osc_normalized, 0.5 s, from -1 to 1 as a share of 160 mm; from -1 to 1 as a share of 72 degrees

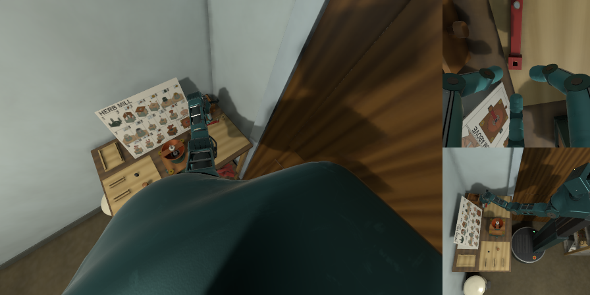R 606 -251 875, 0 0 -100, -76 65 0, 39, tips 0 -28 153, 24 14 153, -24 14 153. Base. Camera 83 -35 1599, 38 -25 -89, -55 -84 0

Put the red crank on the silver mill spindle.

[0.001, -0.001, -0.050, 0.000, 0.001, -0.003, 0.47, 0.000, 0.000, 0.000, 0.000, 0.000, 0.000, 0.000, 0.000, 0.000, 0.000, 0.000, 0.000]
